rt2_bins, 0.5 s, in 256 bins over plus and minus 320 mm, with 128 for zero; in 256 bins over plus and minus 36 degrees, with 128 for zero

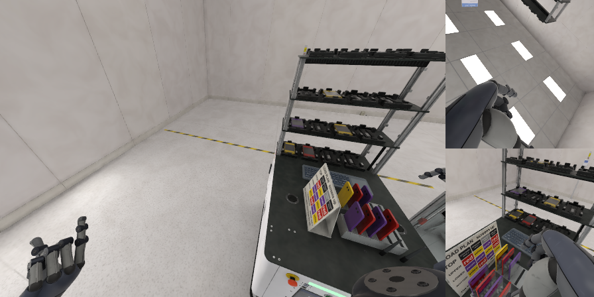R 189 -760 321, 30 43 -85, 90 -41 11, 59, tips 15 -3 124, 15 97 126, 7 43 74, -10 40 66, -21 39 60. L 405 244 351, 83 11 55, 14 91 -39, 72, tips 15 12 123, 15 -106 123, 6 -44 74, -10 -41 66, -22 -39 59. Base. Head -20 34. Camera 133 -31 680, 77 -28 -57, -34 -94 0

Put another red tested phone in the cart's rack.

0 123 120 91 163 158 86 98 128 128 128 128 128 128 128 128 128 128 128 128 128 128 128 128 128 128 128 128 128 65 128 128 128 128 128 128 128 128 128 128 128 128 128 128 128 128 128 128 128 128
